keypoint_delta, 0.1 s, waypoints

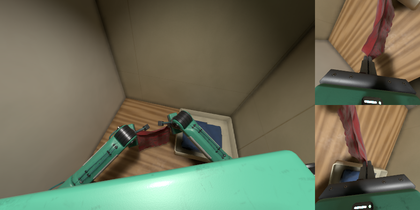R 77 672 363, -19 91 36, -26 -40 88, 2. L -136 671 297, 0 91 41, 26 40 -88, 2. Base. Head -9 52. Camera 906, 0 79 62, 100 0 0

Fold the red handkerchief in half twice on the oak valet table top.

R492528522499497507497492514 L494529521496492518498493509 B500500500 E501501
